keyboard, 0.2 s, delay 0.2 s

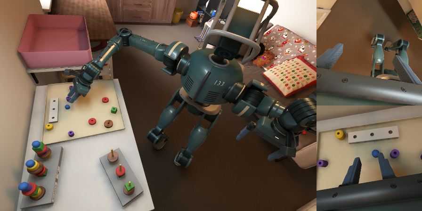R -356 681 563, -58 77 -28, -44 0 90, 37. L 438 458 245, 0 100 0, -81 0 58, 110. Base. Camera 778, 13 76 64, 98 -17 0

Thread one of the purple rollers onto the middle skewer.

R> a17 f16 w18
